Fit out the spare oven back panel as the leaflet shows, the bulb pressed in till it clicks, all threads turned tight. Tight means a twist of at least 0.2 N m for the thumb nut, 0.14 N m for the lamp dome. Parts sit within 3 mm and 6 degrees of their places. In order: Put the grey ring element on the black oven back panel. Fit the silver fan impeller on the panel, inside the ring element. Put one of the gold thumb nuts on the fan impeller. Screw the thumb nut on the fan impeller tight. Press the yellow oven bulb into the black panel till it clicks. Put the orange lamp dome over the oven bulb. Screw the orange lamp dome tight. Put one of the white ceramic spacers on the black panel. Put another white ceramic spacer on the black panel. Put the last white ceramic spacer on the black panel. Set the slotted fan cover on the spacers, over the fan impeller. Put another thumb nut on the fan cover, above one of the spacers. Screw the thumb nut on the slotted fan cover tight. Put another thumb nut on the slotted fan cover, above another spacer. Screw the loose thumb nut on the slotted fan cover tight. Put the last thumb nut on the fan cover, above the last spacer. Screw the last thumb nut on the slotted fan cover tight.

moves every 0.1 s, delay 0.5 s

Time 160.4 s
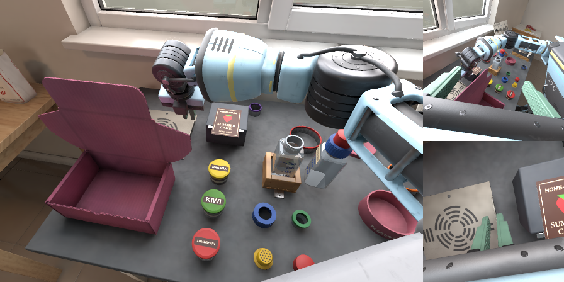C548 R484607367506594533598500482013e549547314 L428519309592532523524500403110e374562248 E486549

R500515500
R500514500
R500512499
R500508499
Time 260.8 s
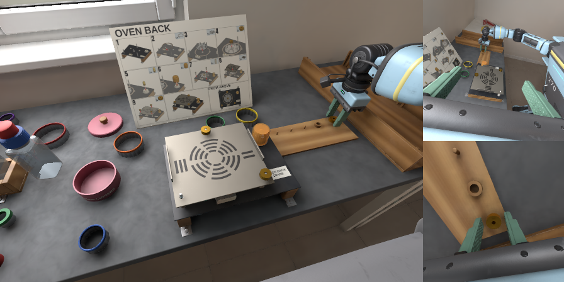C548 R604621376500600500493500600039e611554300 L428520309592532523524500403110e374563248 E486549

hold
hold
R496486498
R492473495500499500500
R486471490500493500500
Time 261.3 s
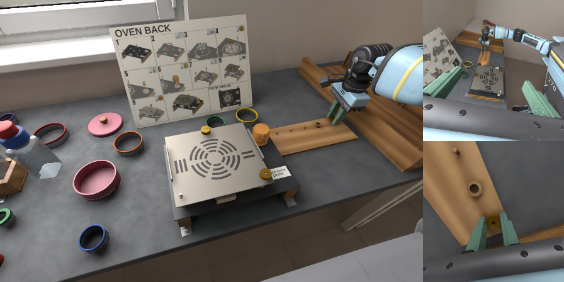C548 R604621376500600500493500600024e611554300 L428520309592532523524500403110e374563248 E486549

R480477486500487500500
R475480484500484500500
R471480482500482500500
R469480480499482500500e506490495
R466479478499482500500e503490498
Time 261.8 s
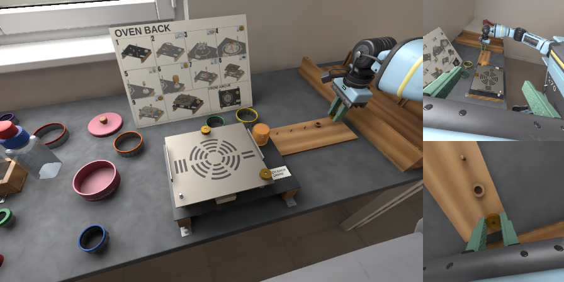C548 R603615375500600500492500600024e612552299 L428520309592532523524500403110e374563248 E486549

R464482476500482500500e502492499
R463485476500482500500
R464488477499482500500
R465491478499482501500
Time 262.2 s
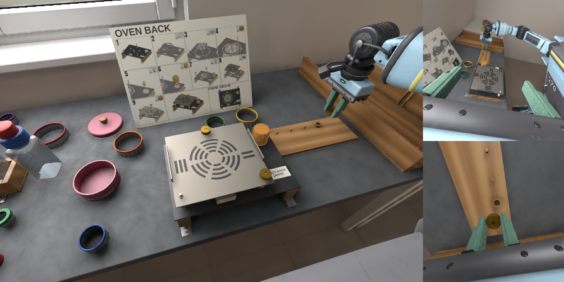C548 R592606368500600501470499595024e617548296 L428520309592532523524500403110e374563248 E486549

R466493479500482501500
R467495479500482500500
R467496479500482500500
R466497478499482500500
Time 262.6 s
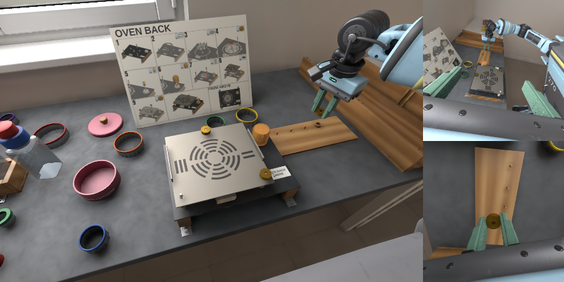C548 R578599360500600501447499585024e619545295 L428520309592532523524500403110e374563248 E486549

R464499477499482500500e487498510
R463500477500482500500e485497511
R463499477500482500500e484497511
R464499477499482500500
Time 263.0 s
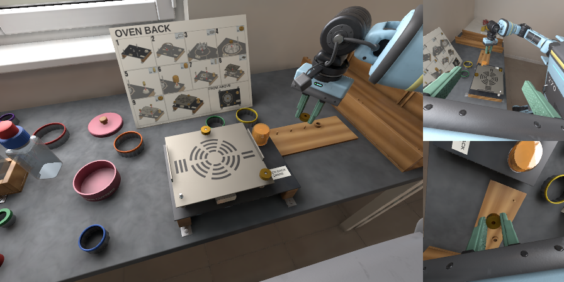C548 R561595349500600501424500565024e616544297 L428520309592532523524500403110e374563248 E486549

R463500477499482500500
R463501476500482500500
R463499476500482501500
R463499477500482501500
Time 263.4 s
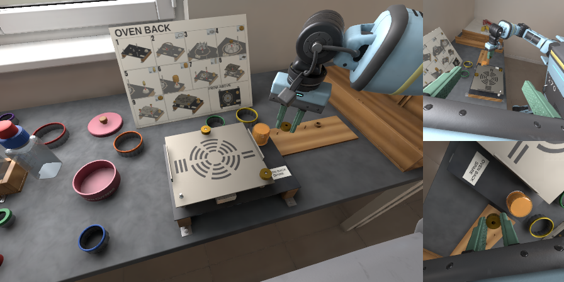C548 R545593339500600500409500541024e611543301 L428520309592532523524500403110e374562248 E486549

R463499477500482500500e470497512
R463500477500482500500e468495511
R463500477500482500500
R464500477499482500500
